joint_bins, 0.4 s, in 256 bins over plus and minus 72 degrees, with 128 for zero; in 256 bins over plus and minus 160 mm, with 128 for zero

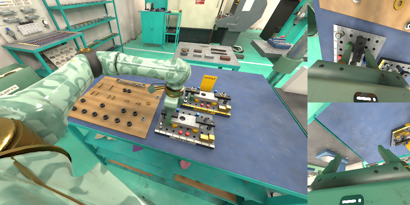R joints 133 63 -116 116 -121 82 -149, 533 -305 1059, 48 0 -88, 0 100 1, 110. L joints 96 39 -91 108 120 -107 28, 472 157 927, 0 1 -100, 96 26 0, 40. Torso joints 286. Base. Camera 156 44 1323, 59 38 -71, 54 -84 0

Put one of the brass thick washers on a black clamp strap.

128 128 128 128 128 128 128 255 134 130 128 129 136 124 129 92 128 128 128 128
